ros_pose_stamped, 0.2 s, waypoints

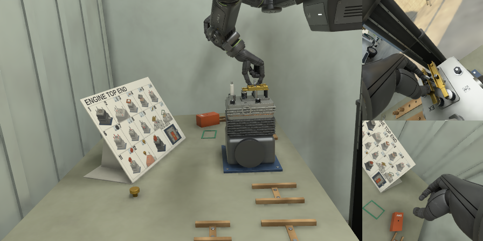R 452 -266 1140, 0 0 -100, 100 0 0, 10, tips 12 23 104, 13 55 106, 6 37 62, -9 34 55, -18 33 50. L 326 55 994, 0 0 -100, 100 7 0, 3, tips 13 -28 104, 13 -51 104, 6 -37 61, -8 -34 54, -18 -33 49. Base. Camera 451 1102 1184, 11 -96 -27, -99 -9 -8
right_pose: {position: {x: 0.4521, y: -0.2657, z: 1.1401}, orientation: {x: -0.706, y: -0.709, z: -0.002, w: 0.000}}
right_gripper: {position: 0.0098}
right_thumb: {thumb_x: 0.0123, thumb_y: 0.0234, thumb_z: 0.1045}
right_index: {index_x: 0.0129, index_y: 0.0546, index_z: 0.1058}
right_middle: {middle_x: 0.0057, middle_y: 0.0370, middle_z: 0.0618}
right_ring: {ring_x: -0.0088, ring_y: 0.0343, ring_z: 0.0552}
right_little: {little_x: -0.0181, little_y: 0.0326, little_z: 0.0503}
left_pose: {position: {x: 0.3263, y: 0.0551, z: 0.9936}, orientation: {x: -0.681, y: -0.732, z: 0.001, w: 0.001}}
left_gripper: {position: 0.0030}
left_thumb: {thumb_x: 0.0128, thumb_y: -0.0280, thumb_z: 0.1037}
left_index: {index_x: 0.0132, index_y: -0.0505, index_z: 0.1044}
left_middle: {middle_x: 0.0057, middle_y: -0.0367, middle_z: 0.0609}
left_ring: {ring_x: -0.0081, ring_y: -0.0339, ring_z: 0.0537}
left_little: {little_x: -0.0180, little_y: -0.0332, little_z: 0.0486}
base: {forward: 0.0000, left: 0.0000, turn_left: 0.000}

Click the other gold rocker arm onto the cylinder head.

right_pose: {position: {x: 0.4526, y: -0.2656, z: 1.1398}, orientation: {x: -0.706, y: -0.709, z: -0.002, w: 0.000}}
right_gripper: {position: 0.0096}
right_thumb: {thumb_x: 0.0118, thumb_y: 0.0236, thumb_z: 0.1045}
right_index: {index_x: 0.0128, index_y: 0.0546, index_z: 0.1058}
right_little: {little_x: -0.0178, little_y: 0.0326, little_z: 0.0502}
left_pose: {position: {x: 0.3257, y: 0.0556, z: 0.9892}, orientation: {x: -0.680, y: -0.733, z: 0.001, w: 0.001}}
left_gripper: {position: 0.0079}
left_thumb: {thumb_x: 0.0129, thumb_y: -0.0248, thumb_z: 0.1045}
left_index: {index_x: 0.0126, index_y: -0.0533, index_z: 0.1051}
left_middle: {middle_x: 0.0057, middle_y: -0.0367, middle_z: 0.0611}
left_ring: {ring_x: -0.0081, ring_y: -0.0339, ring_z: 0.0534}
left_little: {little_x: -0.0178, little_y: -0.0332, little_z: 0.0486}
